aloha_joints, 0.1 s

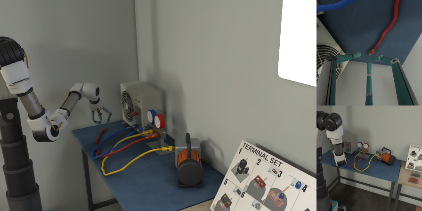R joints 13 0 -40 104 17 -79 -97, 521 142 96, 31 49 -81, -78 62 7, 27, tips 0 -38 199, 9 6 200, -10 5 200. Torso joints 472. Base. Camera -146 -1714 815, 47 82 -31, 86 -51 -4
[0.226, 0.000, -0.704, 1.808, 0.299, -1.372, -1.684, 0.15, 0.000, -0.038, 0.199, 0.009, 0.006, 0.200, -0.010, 0.005, 0.200, 0.472, 0.000, 0.000, 0.000]

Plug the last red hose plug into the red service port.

[0.228, -0.024, -0.744, 1.709, 0.304, -1.273, -1.724, 0.15, 0.000, -0.037, 0.199, 0.009, 0.006, 0.200, -0.010, 0.005, 0.200, 0.472, 0.000, 0.000, 0.001]
